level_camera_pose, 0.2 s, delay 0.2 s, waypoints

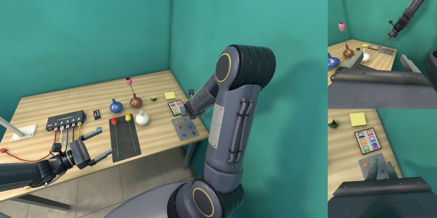R 155 638 524, 12 82 56, 99 -16 3, 27. L -257 555 293, 79 9 61, 61 0 -79, 110. Camera 775, 0 76 65, 100 0 0
R539660381512582556599484503027 L436639323579509561561500421110

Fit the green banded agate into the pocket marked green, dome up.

R535679391511577562599497486027
